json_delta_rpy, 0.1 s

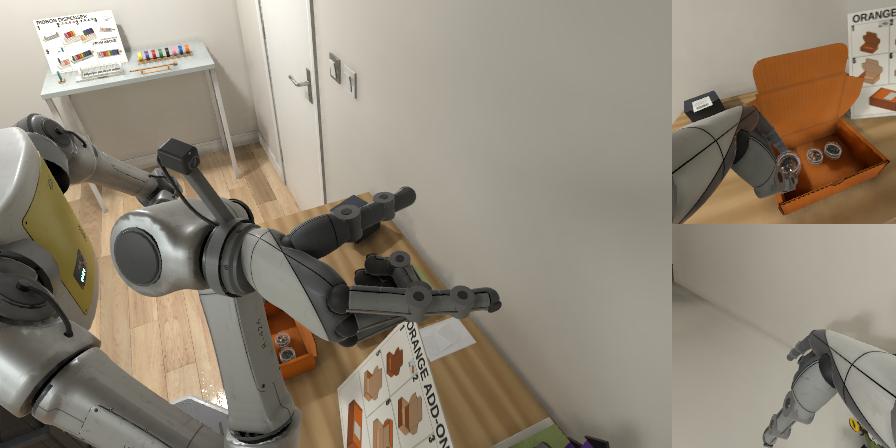R 513 -506 691, 99 -10 12, -10 -100 -1, 74, tips 9 -10 133, 16 112 134, 6 47 81, -11 43 71. L 410 -5 103, 0 -44 -90, -100 0 0, 20, tips 14 -24 134, 16 -72 135, 7 -49 68, -11 -46 60. Base. Camera 364 -690 908, 27 70 -66, 92 -39 -4

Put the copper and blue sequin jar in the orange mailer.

{"right": {"position": {"x": 0.4, "y": -0.3, "z": -0.2}}, "left": {"position": {"x": 5.6, "y": -2.8, "z": -12.2}, "grip": 0.04}}
